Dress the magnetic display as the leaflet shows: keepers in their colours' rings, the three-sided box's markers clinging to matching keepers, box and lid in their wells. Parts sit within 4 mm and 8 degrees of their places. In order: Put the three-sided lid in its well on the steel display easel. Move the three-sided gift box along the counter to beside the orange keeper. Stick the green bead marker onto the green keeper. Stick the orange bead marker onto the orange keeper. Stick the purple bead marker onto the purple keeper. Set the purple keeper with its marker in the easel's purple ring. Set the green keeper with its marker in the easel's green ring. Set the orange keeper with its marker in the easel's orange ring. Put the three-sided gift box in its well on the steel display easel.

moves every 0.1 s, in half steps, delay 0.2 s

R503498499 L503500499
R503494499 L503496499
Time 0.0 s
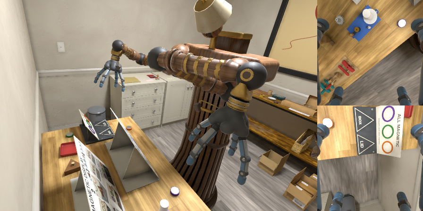C525 R420610550482595474404490527195t500390679i609500679m500609679r391500679e467579660 L555596366482598490448499585195t500610679i610500679m500390679r390500679e504537453

R503486499e497490498 L503488499e499492502
R503476499e497478498 L503478499e499480502
R506466499e497468498 L506468499e499470502
R506456499e495462497 L506460499e499466502
R503450499e496458495 L503452499e499462502
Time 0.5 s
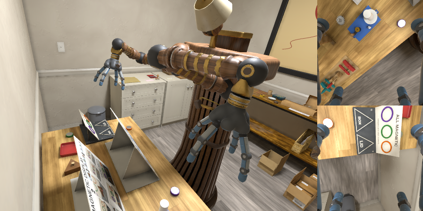C525 R420606550483595474404490527195t500390679i609500679m500609679r391500679e467576660 L555593366482598490448499585195t500610679i610500679m500390679r390500679e504534453

R503452499e496458495 L503454499e499460502
R503454499e495458497 L503456499e499460502
R503456499e495460497 L503458499e499462502
R503460499e497462498 L503460499e499464502
R503460499e497462498 L506460499e499464502
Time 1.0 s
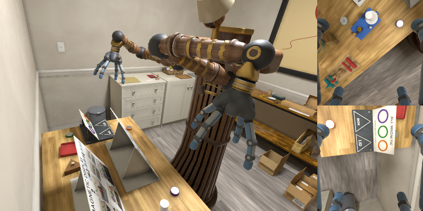C525 R420593550483595474404490527195t500390679i609500679m500609679r391500679e467563660 L555579366482598490448499585195t500610679i610500679m500390679r390500679e504521453

R503458499e495464497 L506462499e499466502
R506462499e495468497 L503466499e497468501
R506460499e497462498 L503462499e497464501
R503456499e497456498 L503456499e499460502
R503458499e497460498 L506460499e499462502
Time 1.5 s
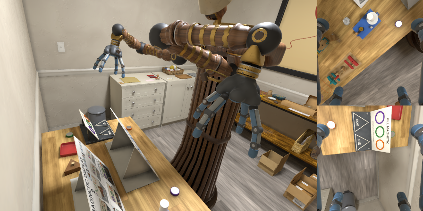C525 R420582550483595474404490527195t500390679i609500679m500609679r391500679e467552660 L555569366482598490448499585195t500610679i610500679m500390679r390500679e504510453

R503460499e495464497 L504462501e499464502
R503458499e495462497 L503460499e497464501
R504454498e495458497 L503456499e499462502
R506458499e497460498 L504460498e499464502
R506460499e497464498 L504464498e499466502
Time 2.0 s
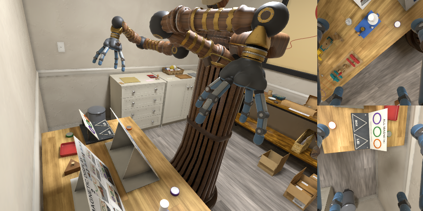C525 R420572550483595474404490527195t500390679i609500679m500609679r391500679e467543660 L555559366482598490448499585195t500610679i610500679m500390679r390500679e504501453

R503462499e497466498 L506464499e497466501
R503462499e497464498 L504464501e497464501
R503466499e498464499 L503468499e496464502
R504476501e497474498 L503478499e496476502
R506488499
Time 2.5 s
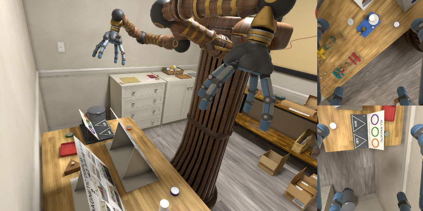C525 R420562550483595474404490527195t500390679i609500679m500609679r391500679e467533660 L555548366482598490448499585195t500610679i610500679m500390679r390500679e504490453

hold
L504498498
L504496498
R503496499
hold
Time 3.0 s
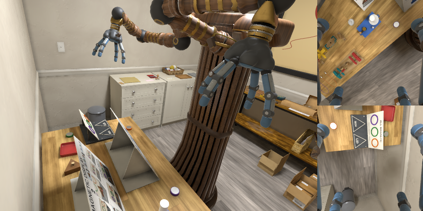C525 R420560550483595474404490527195t500390679i609500679m500609679r391500679e467529660 L555547366482598490448499585195t500610679i610500679m500390679r390500679e504487453

B504502502
B514507506
B524513509
B530516511
B530515512
